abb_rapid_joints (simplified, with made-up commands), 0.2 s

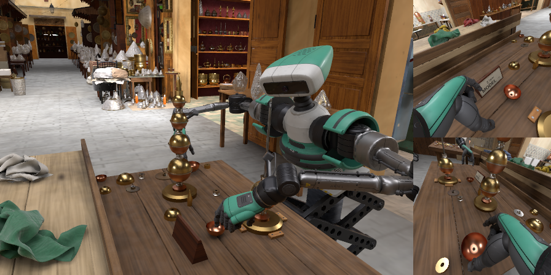R joints 118 96 -102 96 133 -78 -49, 438 -400 79, -33 28 -90, 64 77 0, 62, tips 15 -5 125, 15 99 126, 7 43 74, -10 40 66, -21 39 60. L joints 105 80 -83 111 105 -49 13, 561 232 112, -15 -39 -91, -94 35 0, 50, tips 15 -2 125, 15 -91 126, 7 -44 74, -10 -40 66, -21 -39 59. Torso joints 68. Base. Camera 950 877 578, -41 -87 -29, -91 42 2
T_ROB_R: MoveAbsJ [117.9,96.0,-101.6,96.2,132.9,-77.8,-48.7], v10, fine, tool0;
T_ROB_R: g_MoveTo 61.6;
T_ROB_R: Set_thumb [14.9,-5.4,124.6];
T_ROB_R: Set_index [14.9,99.3,125.6];
T_ROB_R: Set_middle [6.6,43.1,74.1];
T_ROB_R: Set_ring [-10.2,39.9,66.2];
T_ROB_R: Set_little [-21.4,38.7,59.8];
T_ROB_L: MoveAbsJ [105.5,79.8,-83.5,111.3,104.7,-48.9,13.0], v10, fine, tool0;
T_ROB_L: g_MoveTo 50.3;
T_ROB_L: Set_thumb [14.9,-2.3,124.6];
T_ROB_L: Set_index [15.4,-91.4,125.7];
T_ROB_L: Set_middle [6.5,-43.9,74.1];
T_ROB_L: Set_ring [-10.3,-40.1,65.8];
T_ROB_L: Set_little [-21.3,-39.1,59.4];
Set_torso [67.7];
Set_base [0.0,0.0,0.0];

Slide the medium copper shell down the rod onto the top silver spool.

T_ROB_R: MoveAbsJ [117.0,94.6,-102.2,93.9,133.0,-77.1,-50.6], v80, fine, tool0;
T_ROB_R: g_MoveTo 61.5;
T_ROB_R: Set_thumb [15.0,-5.4,124.6];
T_ROB_R: Set_middle [6.6,43.1,74.2];
T_ROB_R: Set_ring [-10.3,40.1,65.6];
T_ROB_R: Set_little [-20.9,38.7,59.6];
T_ROB_L: MoveAbsJ [105.5,79.8,-83.5,111.3,104.8,-48.9,13.0], v10, fine, tool0;
T_ROB_L: g_MoveTo 50.2;
T_ROB_L: Set_thumb [15.0,-2.4,124.7];
T_ROB_L: Set_index [15.5,-91.6,125.7];
T_ROB_L: Set_middle [6.6,-43.9,74.2];
T_ROB_L: Set_ring [-10.4,-40.3,65.9];
T_ROB_L: Set_little [-21.7,-39.6,59.0];
Set_base [0.1,0.1,0.0];
